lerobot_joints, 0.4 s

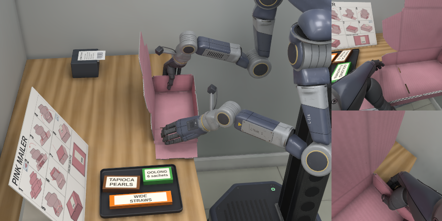R joints 19 4 -21 104 -19 -94 79, 429 -252 32, 12 27 -95, 24 -94 -24, 6, tips 16 38 123, 20 60 124, 4 57 125, -12 55 122, -27 57 110. L joints 93 30 -128 110 18 -42 57, 404 50 45, 2 -57 -82, -100 -6 2, 96, tips 15 25 116, 21 -119 116, 4 -119 117, -13 -120 114, -28 -116 93. Torso joints 623. Base. Camera 589 1273 1080, -8 -79 -61, -100 9 1
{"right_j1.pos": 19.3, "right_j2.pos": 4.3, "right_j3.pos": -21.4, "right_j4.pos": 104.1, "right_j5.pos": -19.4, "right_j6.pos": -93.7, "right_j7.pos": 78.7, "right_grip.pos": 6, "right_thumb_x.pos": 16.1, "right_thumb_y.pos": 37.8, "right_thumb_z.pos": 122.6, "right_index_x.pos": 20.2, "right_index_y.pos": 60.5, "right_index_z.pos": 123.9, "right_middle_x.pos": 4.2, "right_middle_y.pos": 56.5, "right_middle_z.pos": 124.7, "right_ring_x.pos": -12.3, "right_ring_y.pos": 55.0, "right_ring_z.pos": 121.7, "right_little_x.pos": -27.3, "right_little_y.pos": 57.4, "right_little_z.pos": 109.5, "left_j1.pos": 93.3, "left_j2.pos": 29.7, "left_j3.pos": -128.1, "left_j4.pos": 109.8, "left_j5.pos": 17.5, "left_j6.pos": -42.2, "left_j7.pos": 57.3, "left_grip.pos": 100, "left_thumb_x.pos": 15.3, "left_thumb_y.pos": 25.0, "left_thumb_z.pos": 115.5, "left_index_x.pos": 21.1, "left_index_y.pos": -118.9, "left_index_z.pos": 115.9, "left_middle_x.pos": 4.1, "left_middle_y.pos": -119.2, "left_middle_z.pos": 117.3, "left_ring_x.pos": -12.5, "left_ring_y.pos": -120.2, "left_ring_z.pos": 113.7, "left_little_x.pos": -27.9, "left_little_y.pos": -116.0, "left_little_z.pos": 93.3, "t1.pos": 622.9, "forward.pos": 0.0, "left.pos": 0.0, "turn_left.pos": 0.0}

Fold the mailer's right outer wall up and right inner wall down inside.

{"right_j1.pos": 15.1, "right_j2.pos": 1.6, "right_j3.pos": -25.5, "right_j4.pos": 101.8, "right_j5.pos": -33.1, "right_j6.pos": -90.7, "right_j7.pos": 87.0, "right_grip.pos": 0, "right_thumb_x.pos": 17.0, "right_thumb_y.pos": 54.0, "right_thumb_z.pos": 116.2, "right_index_x.pos": 20.3, "right_index_y.pos": 49.5, "right_index_z.pos": 120.9, "right_middle_x.pos": 4.2, "right_middle_y.pos": 46.5, "right_middle_z.pos": 120.7, "right_ring_x.pos": -12.3, "right_ring_y.pos": 54.6, "right_ring_z.pos": 121.7, "right_little_x.pos": -27.2, "right_little_y.pos": 55.4, "right_little_z.pos": 109.5, "left_j1.pos": 100.7, "left_j2.pos": 34.2, "left_j3.pos": -136.7, "left_j4.pos": 107.5, "left_j5.pos": 12.6, "left_j6.pos": -27.2, "left_j7.pos": 70.9, "left_grip.pos": 100, "left_thumb_x.pos": 15.4, "left_thumb_y.pos": 26.6, "left_thumb_z.pos": 114.6, "left_index_x.pos": 21.1, "left_index_y.pos": -120.4, "left_index_z.pos": 114.7, "left_middle_x.pos": 4.1, "left_middle_y.pos": -120.6, "left_middle_z.pos": 116.7, "left_ring_x.pos": -12.5, "left_ring_y.pos": -121.6, "left_ring_z.pos": 111.9, "left_little_x.pos": -28.1, "left_little_y.pos": -117.4, "left_little_z.pos": 92.0, "t1.pos": 623.6, "forward.pos": -0.1, "left.pos": 0.0, "turn_left.pos": 0.0}
